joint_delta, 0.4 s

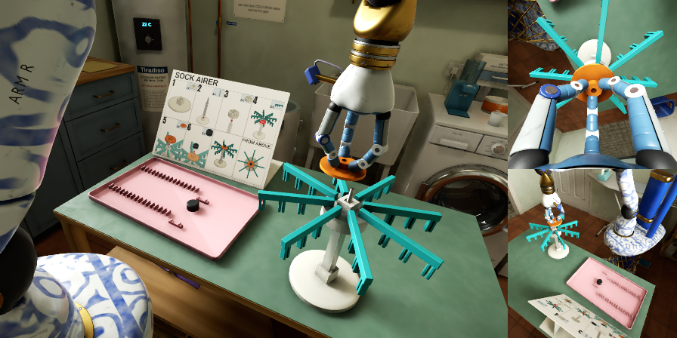R joints 2 23 -20 77 8 81 8, 527 -129 291, -1 0 -100, 88 -48 -1, 19, tips 0 -16 146, 16 10 146, -16 9 146. Torso joints 520. Camera 128 -316 514, 61 60 -53, 73 -68 8

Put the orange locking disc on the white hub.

R531528505491501480426485t500510495i486493493m513493494
